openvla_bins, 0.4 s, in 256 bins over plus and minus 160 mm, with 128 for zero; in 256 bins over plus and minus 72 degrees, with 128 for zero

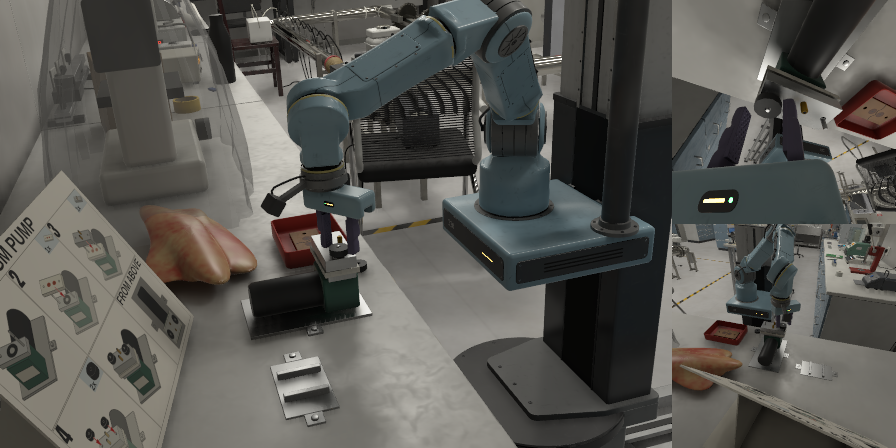R -10 23 1072, 8 92 39, -78 -18 60, 40. Camera 570, -8 -91 -40

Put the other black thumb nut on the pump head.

134 106 136 124 78 106 140
